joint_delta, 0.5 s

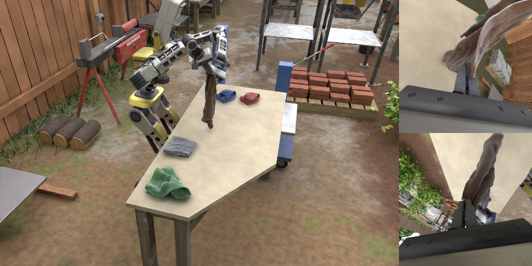R joints 133 68 -94 97 -56 88 -68, 425 -270 1158, 35 48 -80, -87 -14 -47, 4. L joints 108 27 -106 108 128 -24 10, 393 -105 982, 1 -83 -56, -77 -36 52, 3. Torso joints 323. Base. Camera 830 -1738 1803, -25 79 -56, 95 30 1

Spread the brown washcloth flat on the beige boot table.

R507499487551489502589500 L597581516542490353420501
